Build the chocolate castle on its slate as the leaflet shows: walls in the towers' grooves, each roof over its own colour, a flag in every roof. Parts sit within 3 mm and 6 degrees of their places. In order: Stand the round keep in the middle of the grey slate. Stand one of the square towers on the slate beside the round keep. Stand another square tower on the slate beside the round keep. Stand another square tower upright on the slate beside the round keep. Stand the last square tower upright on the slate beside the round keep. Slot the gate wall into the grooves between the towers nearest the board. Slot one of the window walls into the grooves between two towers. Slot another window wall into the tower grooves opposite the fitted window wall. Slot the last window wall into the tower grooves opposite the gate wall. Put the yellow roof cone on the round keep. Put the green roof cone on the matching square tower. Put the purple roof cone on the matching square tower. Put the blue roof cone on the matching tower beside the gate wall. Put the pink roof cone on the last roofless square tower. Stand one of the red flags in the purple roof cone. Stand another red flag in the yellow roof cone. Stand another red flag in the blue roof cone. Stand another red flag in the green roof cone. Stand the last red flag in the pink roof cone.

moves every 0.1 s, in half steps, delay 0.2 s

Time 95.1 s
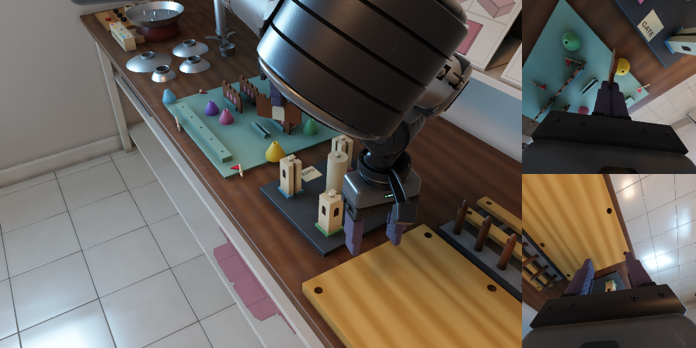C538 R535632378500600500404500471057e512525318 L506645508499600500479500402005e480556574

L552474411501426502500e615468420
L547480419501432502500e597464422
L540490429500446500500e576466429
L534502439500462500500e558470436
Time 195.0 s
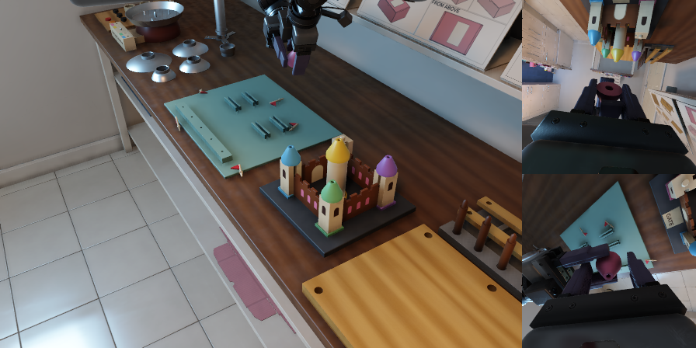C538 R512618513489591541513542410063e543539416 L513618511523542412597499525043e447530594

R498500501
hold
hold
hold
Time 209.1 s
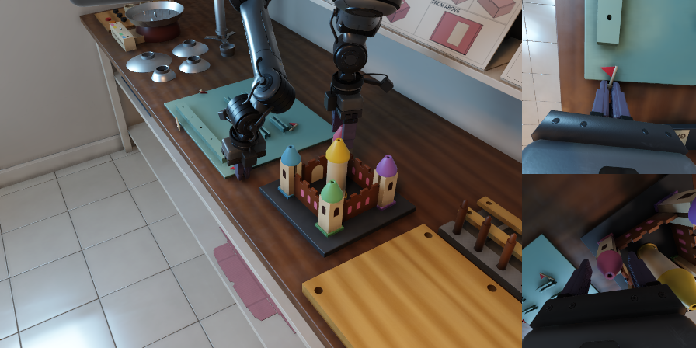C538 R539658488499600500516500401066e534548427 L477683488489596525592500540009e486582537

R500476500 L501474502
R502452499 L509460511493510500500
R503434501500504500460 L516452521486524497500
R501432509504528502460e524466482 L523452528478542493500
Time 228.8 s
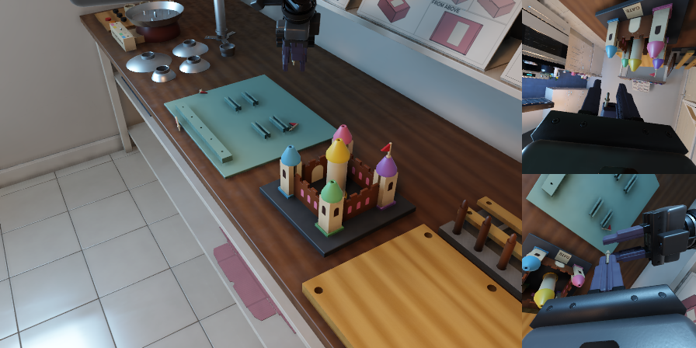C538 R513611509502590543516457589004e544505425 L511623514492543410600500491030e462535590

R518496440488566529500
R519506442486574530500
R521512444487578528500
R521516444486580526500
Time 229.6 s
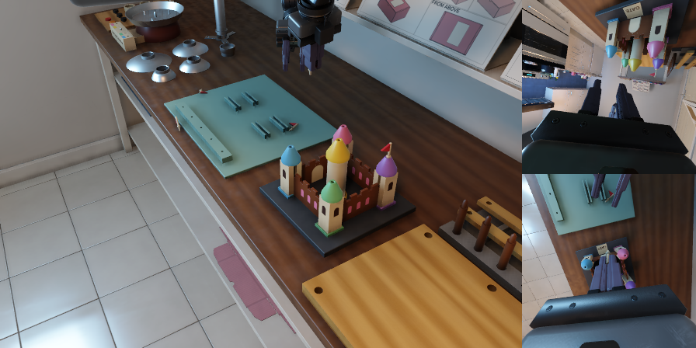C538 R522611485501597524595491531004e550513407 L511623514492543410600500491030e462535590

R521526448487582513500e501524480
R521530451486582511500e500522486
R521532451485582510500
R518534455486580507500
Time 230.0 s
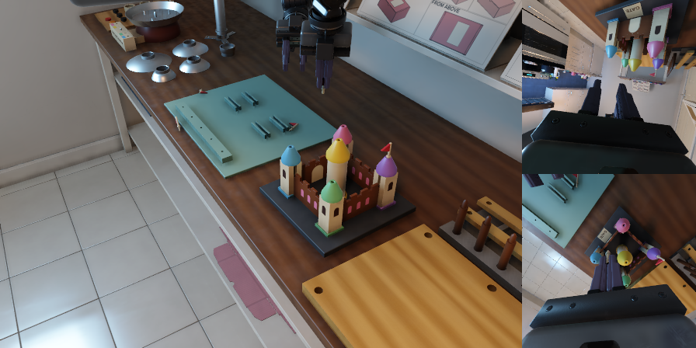C538 R526616473501599513595503470004e551518401 L511623514492543410600500491030e462535590

R516536459486572504500
R514538467489560502500
R509540477494538502500 L500498500
R504538488497518499500
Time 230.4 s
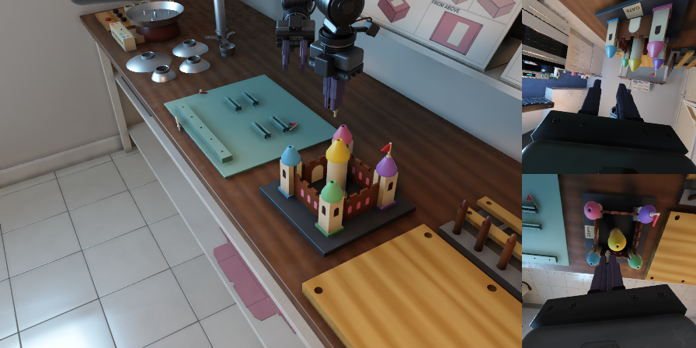C538 R530624464500600502563502423004e551526398 L511623514492543410600500491030e463535590

R502528496
R500516500
hold
R500502500
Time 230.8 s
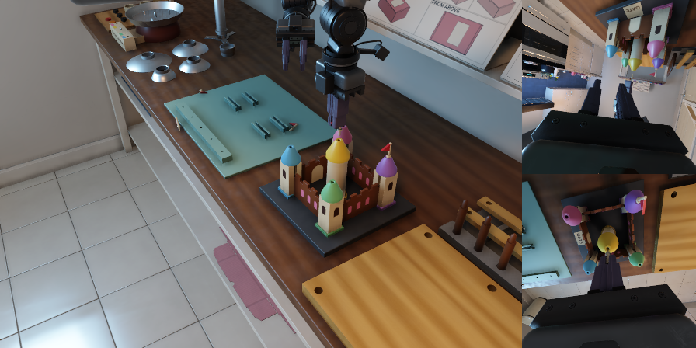C538 R531631461501600500552500415004e550530398 L511623514492543410600500491030e462535590

hold
hold
hold
R500500500499500503500
R501502502
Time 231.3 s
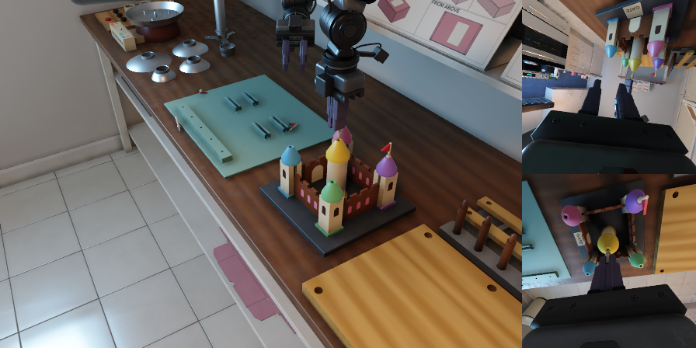C538 R531632461501600500553500415004e550530398 L511623514492543410600500491030e462535590

R501508502498500504500
R500514500
R500518500498500501500
R500520500
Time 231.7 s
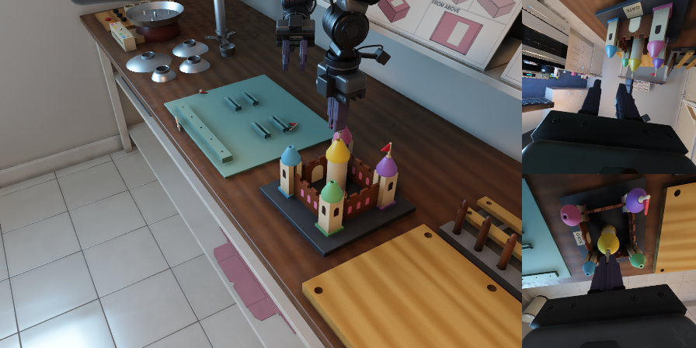C538 R531633462498600499553500415004e549531399 L511623514492543410600500491030e462535590

R500516500
R500512500
hold
hold
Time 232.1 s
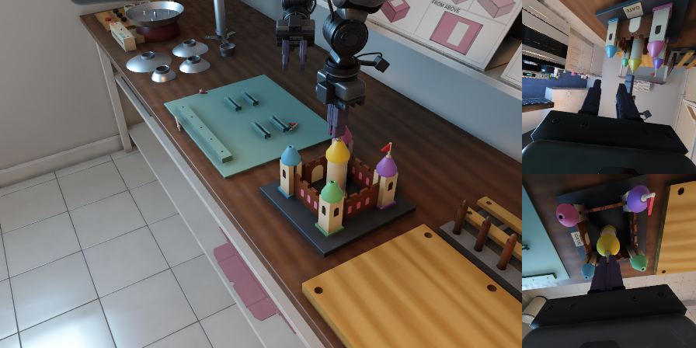C538 R531637462498600499553500415004e549533400 L511623514492543410600500491030e462535590

hold
R499504498500500500523
hold
hold
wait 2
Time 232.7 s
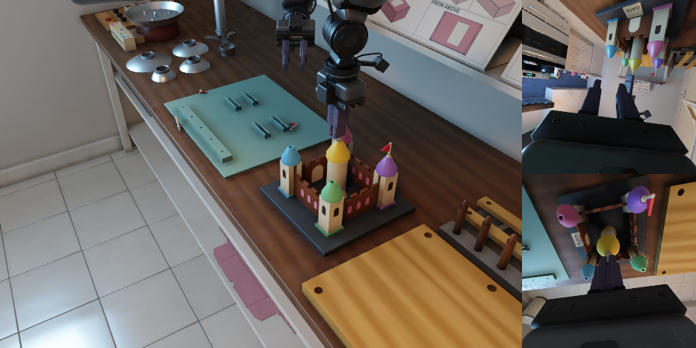C538 R531637461499600499553500415011e549533400 L511623514492543410600500491030e462535590

hold
hold
hold
R501490502 L498498511499500498490
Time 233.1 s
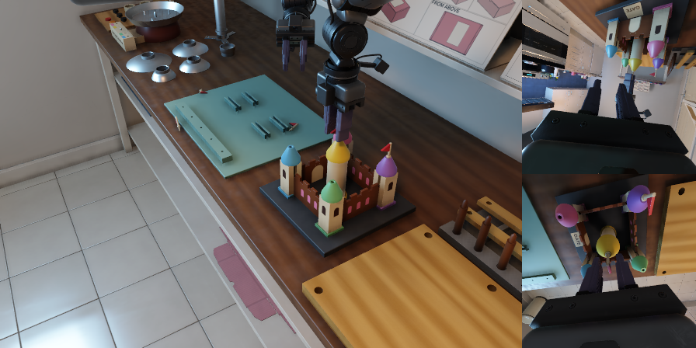C538 R531637461498600499553500415027e549533400 L511623514492543410600500491030e462535590

R500478500 L490498525499502496500
R501456494 L469506540502506484500
R501442480500504500500 L445516548503514467500
R503454446500512500500 L428528551504522445500
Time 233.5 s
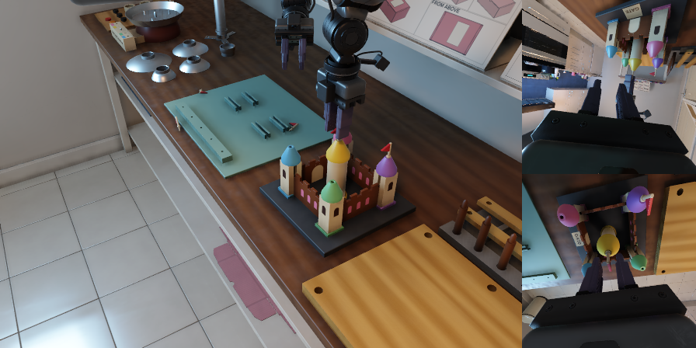C538 R531634461498600499553500415027e550530398 L510623518492544410599497490030e460533591

R505476409498522501500e506478410 L421536551505530427500
R504494385500530500500e496486388 L419540548508536421500
R505504380500534500500e485494378 L418540546510538420500
R503512376500536500500e473498374 L416542547511540421500
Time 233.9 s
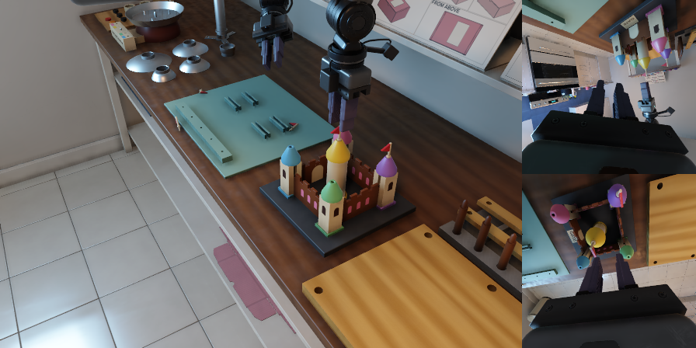C538 R532625447498600499542500409027e551525380 L494629529497549413585455471020e448528594

R503516376500536500500 L415544546511542421500
R506514377499534498500 L416544543514544422500
R504516378499534498500 L417544542516546423500
R505516382500534500500 L416544540517546424500
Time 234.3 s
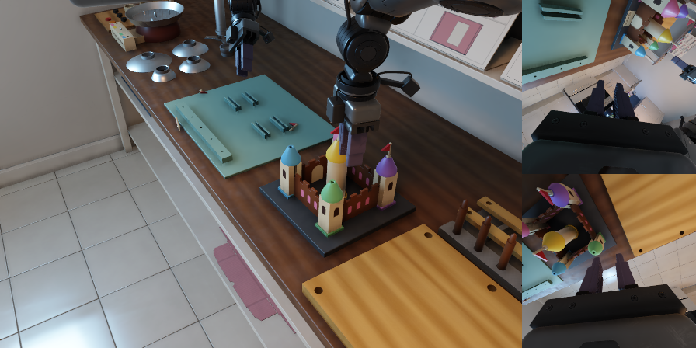C538 R534628416499600500513500401027e542525352 L473640540504558419525421445020e439525594

R505514387500532500500e426488400 L416546540517548427500
R506512399499528498500e431482416 L416548540520550428500
R504508411499524498500 L417548537521552429500
R502506430500518500500 L414550537522552431500
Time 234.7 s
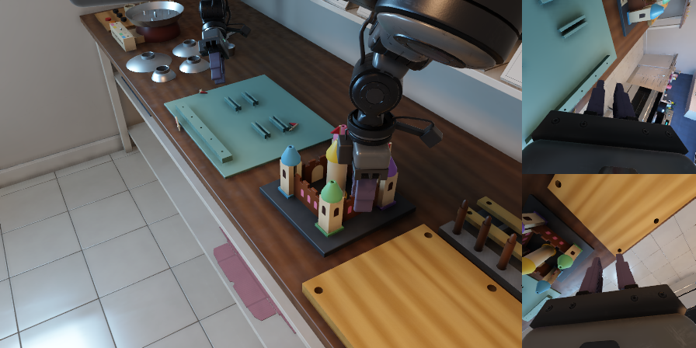C538 R535631394499600500491500400027e527522329 L457649548509564424467430437020e436525594

R502504444500510500500 L416552536523552433500
R502502463500504500500 L423550531523552437500
R501502480 L428550528522548443500
L436550523519538456500
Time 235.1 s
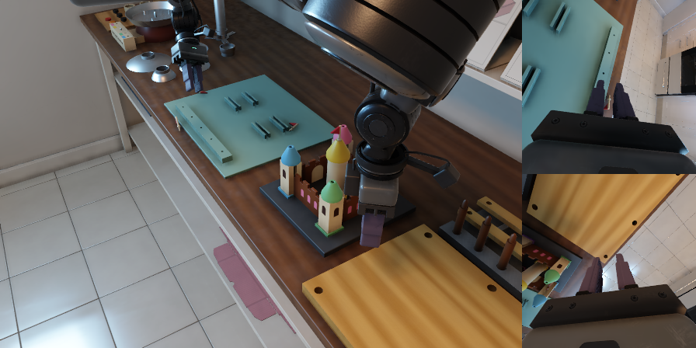C538 R535632379500600500479500402027e516521320 L438660556515570430417471453020e436532592

L444548513514526470500
L466542499508514483500
L484536487
L498524487502502499500
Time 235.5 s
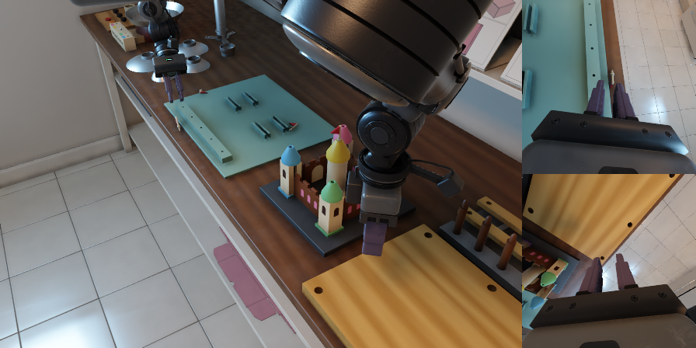C538 R535632378500600500479500402027e516521320 L424670560519573435403502475020e434546588

L502512492
R500500500 L501506497
hold
hold
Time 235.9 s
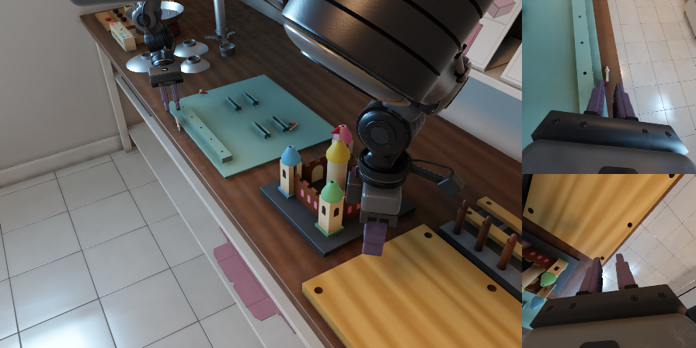C538 R535632378500600500479500402027e516521320 L424675558519574435403504477020e434550586

hold
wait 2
L502500499500498500500
L502500499497494499500
L502502499494490502500
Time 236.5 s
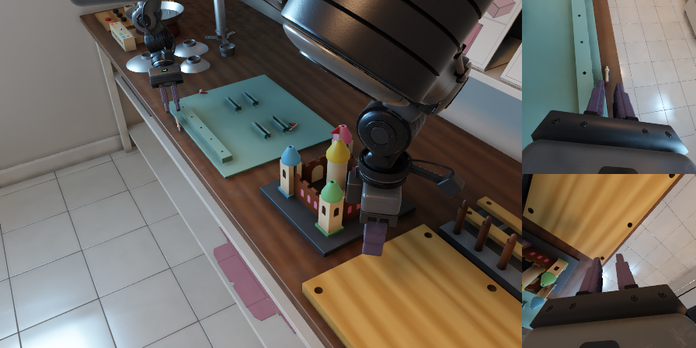C538 R535632378500600500479500402027e516521320 L424675557519574435403504476020e434550586

L501504497492490503500
L504506495494490502500
L505510490494490502500
L505516485
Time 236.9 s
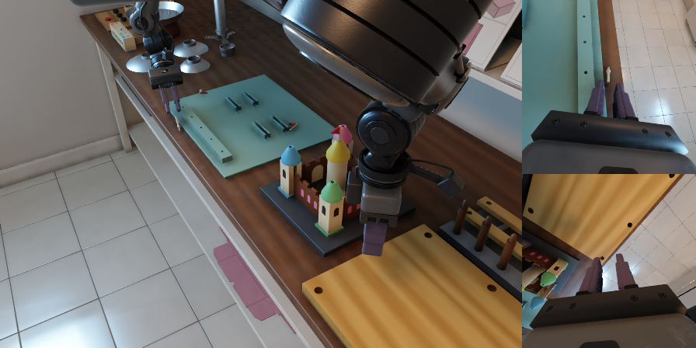C538 R535632378500600500479500402027e516521320 L424676557522571433405501470020e431553584

L505518482
L506514487
L503508493
hold
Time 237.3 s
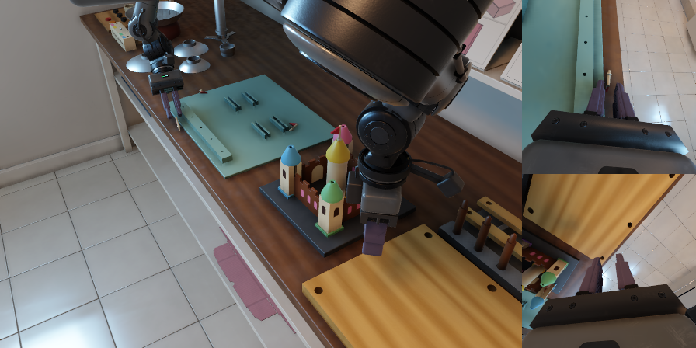C538 R535632378500600500479500402027e516521320 L425679554524570433406500466020e431557581

hold
L500500500500500500480
hold
hold
hold
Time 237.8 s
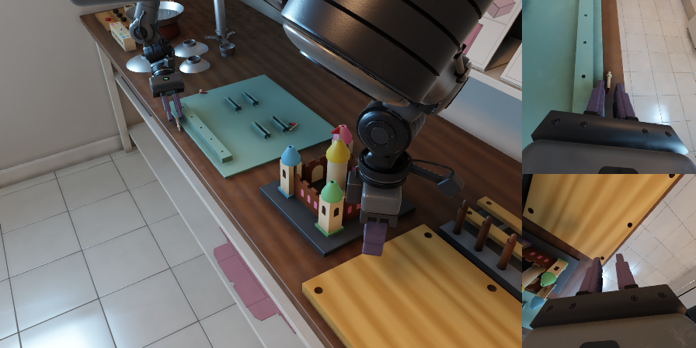C538 R535632378500600500479500402027e516521320 L426680553524570433406500466020e431557581

hold
hold
hold
hold
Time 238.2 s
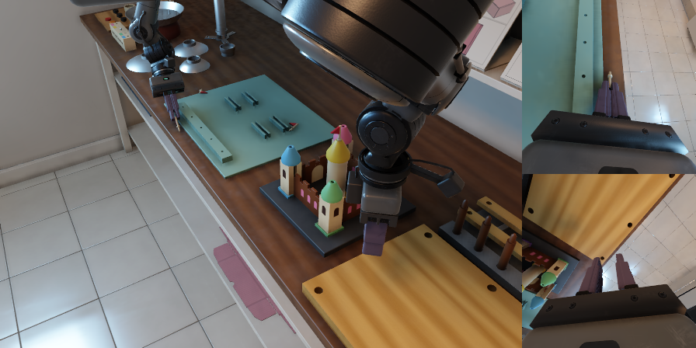C538 R535632378500600500479500402027e516521320 L426680553524570433406500466004e431557581

L500490500
L503478498
L517462486501498504500
L531450468501494509500
L548446449503484522500
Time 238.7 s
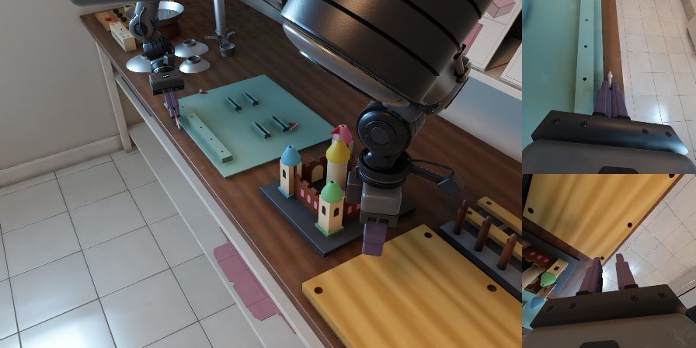C538 R535632378500600500479500402027e515521320 L428673551524571434406498465004e433551585

L558446436503476534500
L567448428504470543500
L570450424506466546500
L573452421508464545500
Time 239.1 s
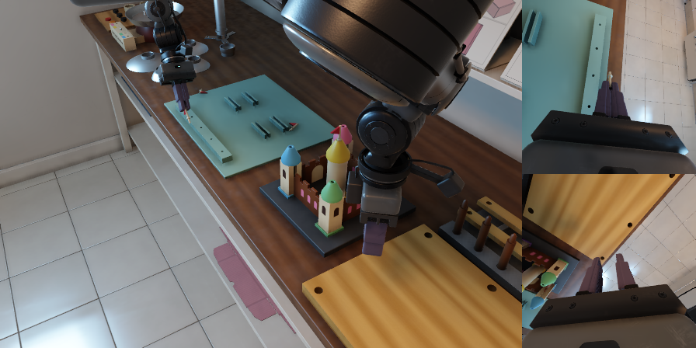C538 R535632378500600500479500402027e516521320 L440663539518577439416480450004e436533592

L573454421510462544500
L573456421511460543500
L574458423513460542500
L574460423515458541500
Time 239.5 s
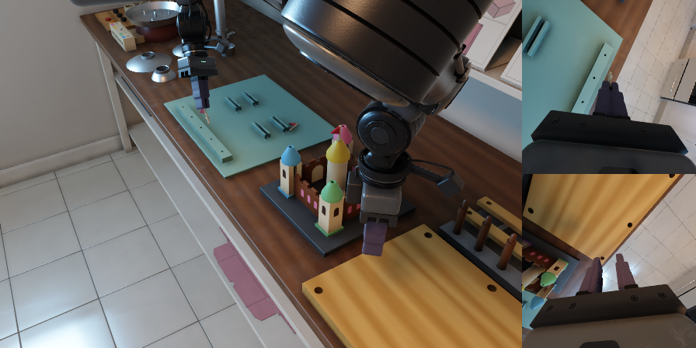C538 R535632378500600500479500402027e516521320 L456653522506586449445460427004e437528594

L575460420518456538500
L571464423518458536500
L569466426519460533500
L570466428521458532500
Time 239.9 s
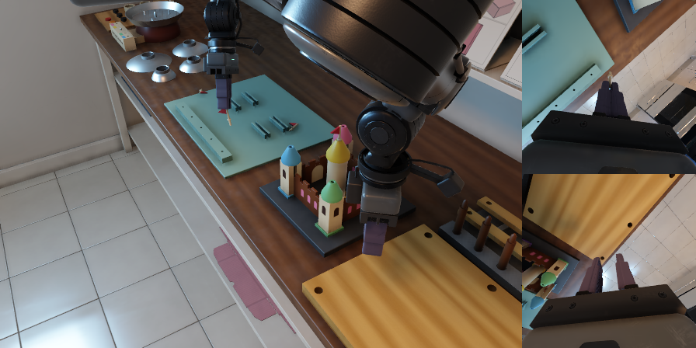C538 R535632378500600500479500402027e516521320 L474643503494592461488461409004e452538591

L571466425522456534500
L570470424524456532500
L571472423526456529500
L566474426525458524500e634508394
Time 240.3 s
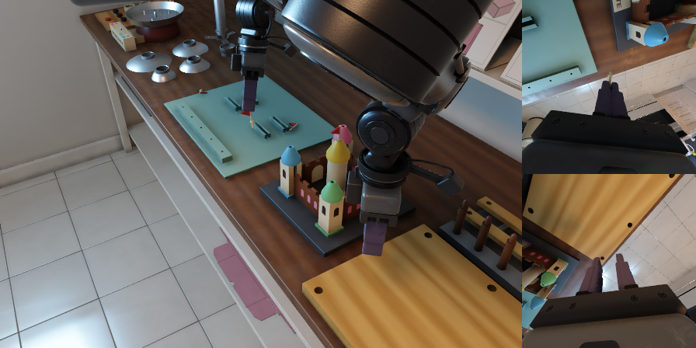C538 R535632378500600500479500402027e516521320 L487637489485595472521475405004e482549577

L561478432523464521500e624474398
L554486441517474515500e600460408
L550494448511484510500e566474426
L535508463506490506500e534496449
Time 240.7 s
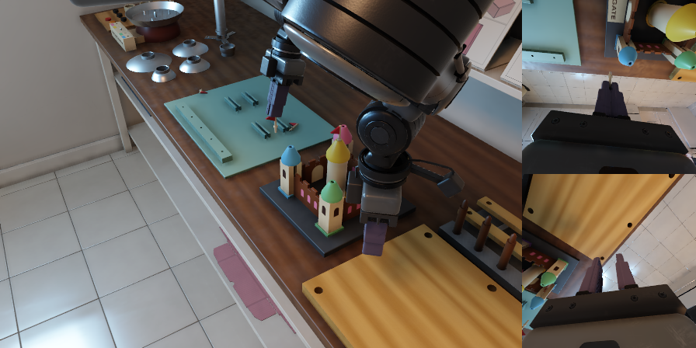C538 R535632378500600500479500402027e516521320 L503632472476596483549497413004e509546555

L519520478
L508522490
L501518497
hold
